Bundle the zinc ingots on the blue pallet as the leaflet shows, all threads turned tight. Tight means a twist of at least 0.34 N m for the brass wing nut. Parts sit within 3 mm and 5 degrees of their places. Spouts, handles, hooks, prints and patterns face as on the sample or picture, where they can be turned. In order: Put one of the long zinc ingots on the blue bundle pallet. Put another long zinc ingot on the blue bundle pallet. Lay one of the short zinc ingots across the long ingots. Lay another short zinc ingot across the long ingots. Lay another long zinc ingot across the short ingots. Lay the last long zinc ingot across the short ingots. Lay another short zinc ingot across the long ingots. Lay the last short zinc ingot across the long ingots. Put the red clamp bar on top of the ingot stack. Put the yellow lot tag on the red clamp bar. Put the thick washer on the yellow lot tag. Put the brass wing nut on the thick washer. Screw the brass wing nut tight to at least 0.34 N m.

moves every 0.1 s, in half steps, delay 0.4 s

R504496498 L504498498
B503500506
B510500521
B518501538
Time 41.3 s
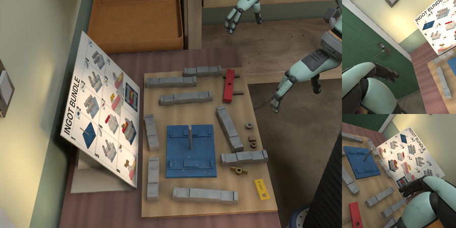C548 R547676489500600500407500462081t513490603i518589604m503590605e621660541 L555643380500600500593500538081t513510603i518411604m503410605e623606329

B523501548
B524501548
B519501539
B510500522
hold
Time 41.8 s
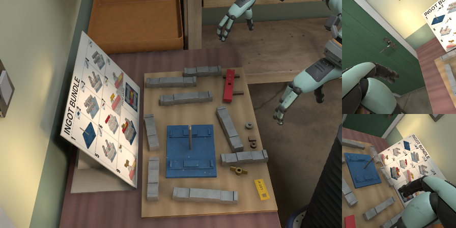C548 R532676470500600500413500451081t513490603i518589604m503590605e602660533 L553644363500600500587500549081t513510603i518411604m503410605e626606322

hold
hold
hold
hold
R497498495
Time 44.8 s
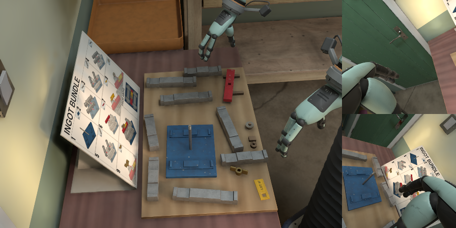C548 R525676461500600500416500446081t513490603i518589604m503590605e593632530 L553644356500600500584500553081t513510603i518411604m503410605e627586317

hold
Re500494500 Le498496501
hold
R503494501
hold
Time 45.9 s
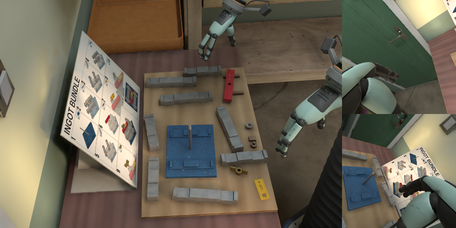C548 R525676461500600500416500446081t513490603i518589604m503590605e593626530 L552644356500600500584500553081t513510603i518411604m503410605e626582318

R479550515507466510500t500512500i500489500m500488500
R479552515507464510500t500502500i500500499m500499500
R479554517505464511500t500512500i500493500m500495500
R478552518505464511500t500502500i500498500m500498500
R478552518506464512500t500504500i500495500m500495500
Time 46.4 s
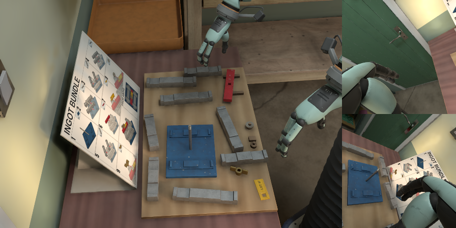C548 R520687465494600504431499428055t513505605i518573606m503574605e591630529 L552644356500600500584500553081t513510603i518411604m503410605e626582318

R478554518505464513500t500505500i500496500
R478552518505464513500t501520496i500487498m500493498
R478552518503464514500t500503500i500497500m500498500
R478552518502464513500t500496500i500502500
R478554518502464513500
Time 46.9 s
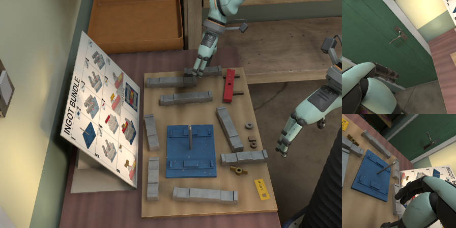C548 R512703470482598505459497409044t513511605i518567605m503569605e589644526 L552644356500600500584500553081t513510603i518411604m503410605e626582318

R479556520502464513500
R479554517500468513500t500497500
R486546512500476509500
R493536508501484506500
R497518504
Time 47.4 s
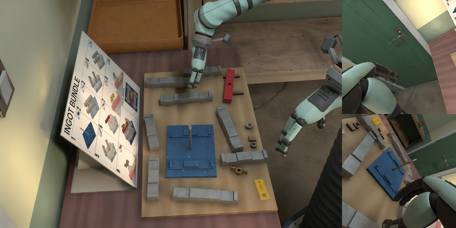C548 R505720475470595497494495400040t513513604i518566605m503567605e585661516 L552644356500600500584500553081t513510603i518411604m503410605e626582318

R503502501
hold
L504496500
hold
hold
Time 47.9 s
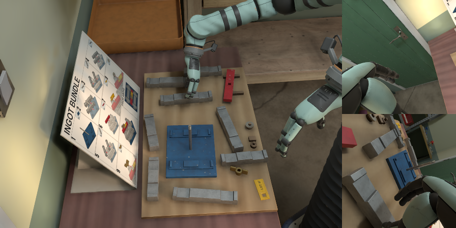C548 R502729476466594492507494400042t513512604i518566605m503567605e582668510 L552644356500600500584500553081t513510603i518411604m503410605e626582318

R502494499
R504492498
hold
hold
hold
R503506501
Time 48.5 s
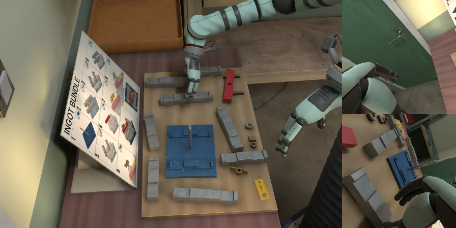C548 R502728476466594493507495400042t513512604i518566605m503567605e582667510 L552644356500600500584500553081t513510603i518411604m503410605e626582318

R502518499
R502522499
R502524499
R500524500
R502520499
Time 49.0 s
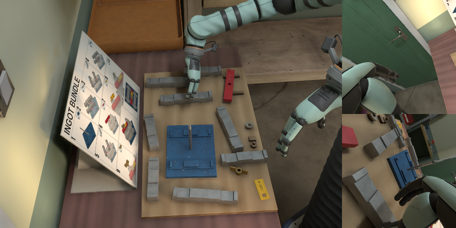C548 R502730477466594493507495400042t513512604i518566605m503567605e582668509 L552644356500600500584500553081t513510603i518411604m503410605e626582318

R503510501
R503500501
hold
Rt500503500i500497500m500497500
Rt500509500i500492500m500491500
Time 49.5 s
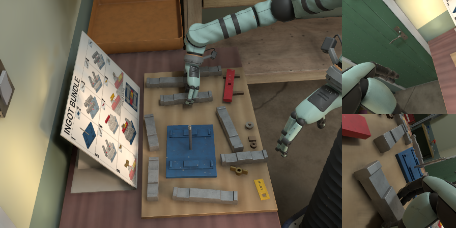C548 R502737477466594493507495400042t513512604i518566605m503567605e581672505 L552644356500600500584500553081t513510603i518411604m503410605e626582318

Rt500504500i500496500m500496500
Rt501510499i500495499m500497499
Rt500501500i500499500m500498500
Rt500503500i500496500m500495500
Rt500498500i500501500
Rt500507498i500497499m500499499
Rt501519495i500490498m500495498
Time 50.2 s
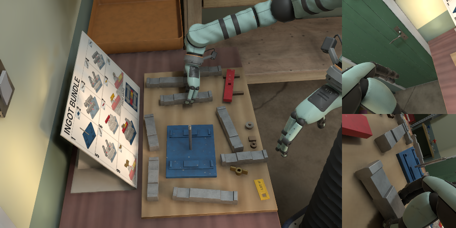C548 R502737477466594493507495400028t513519604i518559605m503559606e581672505 L552644356500600500584500553081t513510603i518411604m503410605e626582318

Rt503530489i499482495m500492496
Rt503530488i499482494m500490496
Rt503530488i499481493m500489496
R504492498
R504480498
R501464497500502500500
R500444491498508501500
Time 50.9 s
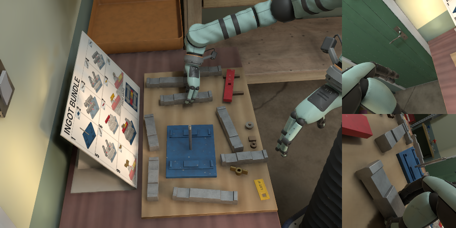C548 R502737477466594493507495400024t513522604i517558605m503559605e581672505 L552644356500600500584500553081t513510603i518411604m503410605e626582318

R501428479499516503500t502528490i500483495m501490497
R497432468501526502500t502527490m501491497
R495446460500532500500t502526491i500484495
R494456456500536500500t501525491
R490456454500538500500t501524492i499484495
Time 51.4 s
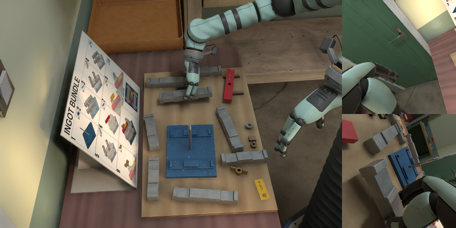C548 R501728475466594495500495400024t514521604i517558605m503558605e583667511 L552644356500600500585500553081t513510603i518411604m503410605e626582318

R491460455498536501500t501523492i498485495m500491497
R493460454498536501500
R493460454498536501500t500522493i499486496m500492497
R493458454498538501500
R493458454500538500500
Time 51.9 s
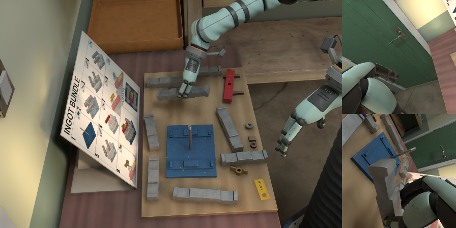C548 R498716462467594509464496407025t514521604i518558605m504559605e582660515 L552644356500600500584500554081t513510603i518411604m503410605e626582318

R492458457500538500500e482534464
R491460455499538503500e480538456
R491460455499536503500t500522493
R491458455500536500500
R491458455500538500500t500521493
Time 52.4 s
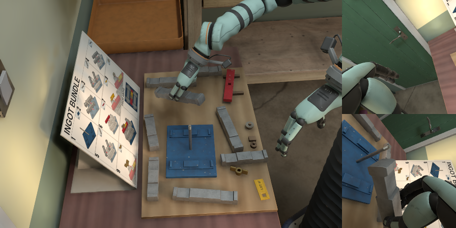C548 R495707450472594519433495426025t514521605i518558605m503559605e578664509 L552644356500600500584500554081t513510603i518411604m503410605e626582318

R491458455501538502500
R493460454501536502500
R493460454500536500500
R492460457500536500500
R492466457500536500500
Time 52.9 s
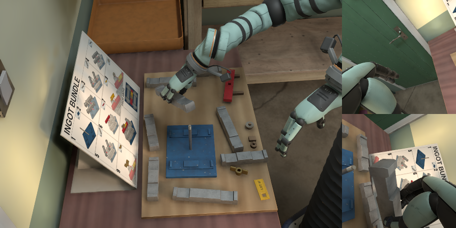C548 R492699440479594528413495451025t513521605i518558605m503559605e569671494 L552644356500600500584500554081t513510603i518411604m503410605e626582318

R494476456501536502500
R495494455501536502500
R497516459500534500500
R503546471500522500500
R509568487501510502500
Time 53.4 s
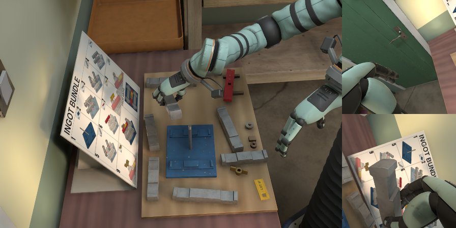C548 R489692428490594533401495484025t513521605i518558605m503559605e561674472 L552644356500600500584500553081t513510603i518411604m503410605e626582318

R513580498
R514580502
R514580502
R513576498500500500500
R512562496e504504498
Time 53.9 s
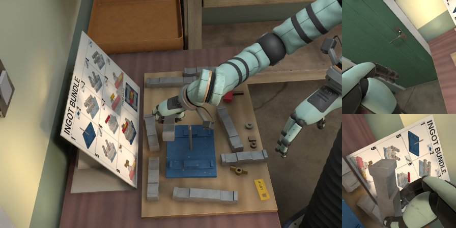C548 R489710422496594535400495502025t513521605i518558605m503559605e563678462 L552644356500600500584500553081t513510603i518411604m503410605e626582318

R510540497
R507516501
R504500500t500522492
hold
hold
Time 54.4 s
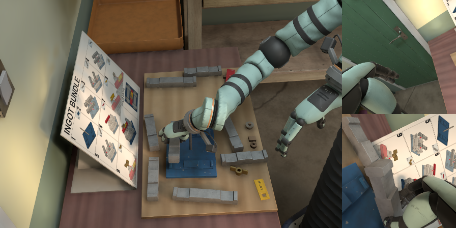C548 R491728422496594535400495502025t513521605i518558605m503559605e566681463 L552644355500600500584500554081t513510603i518411604m503410605e626582318

R505492497503500501500t500524491i499485495
R506494495508500498500
R506496495510498497500m501492497
R507496496509498500500m501491497
R507494496509500500500i499484495
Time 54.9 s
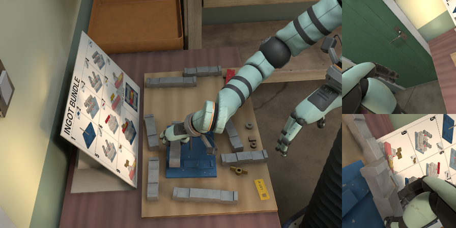C548 R492729422496593537400495502025t513521604i518558605m503559605e566681462 L552644356500600500584500553081t513510603i518411604m503410605e626582318

R507494496510500497500t501524491m500491497
R506496495510498497500
R506496495509498500500
R505496497
R504498498
